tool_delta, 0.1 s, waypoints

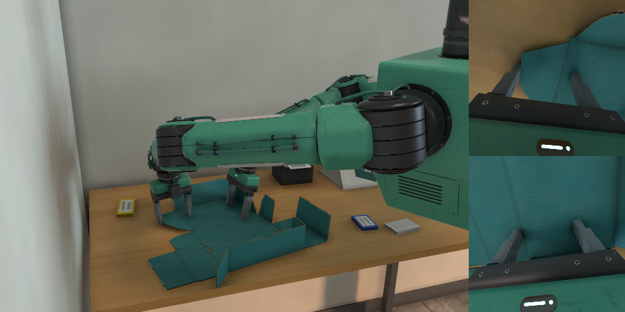R 5 633 1264, -19 98 -11, -49 0 87, 84. L -182 633 1217, 6 100 3, 88 -6 47, 80. Base. Camera 649, 0 34 94, 100 0 0

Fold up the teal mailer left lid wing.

R496500516500499500500 L501518454463500501499 B500500500
